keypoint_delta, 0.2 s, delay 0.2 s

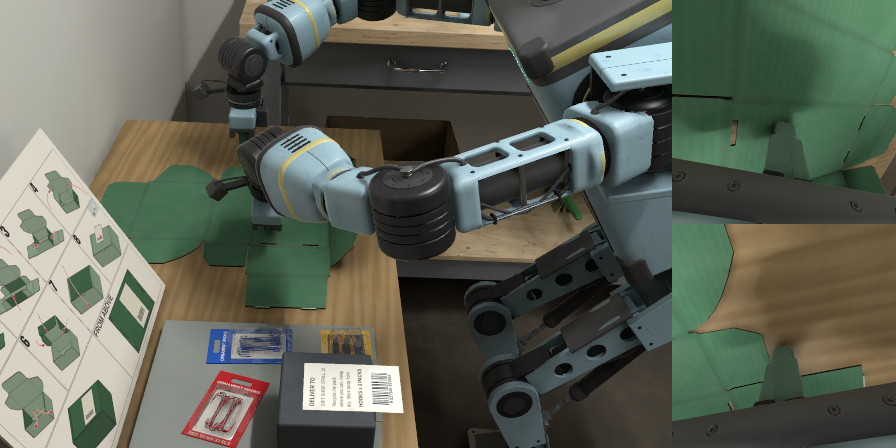R -145 715 1357, 1 100 4, -1 -4 100, 0. L -79 715 1118, -1 88 48, 1 -48 88, 0. Base. Camera 1450, 3 54 84, 100 -5 0

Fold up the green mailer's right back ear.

R497509498500500499500500499 L500518502501502496501501496
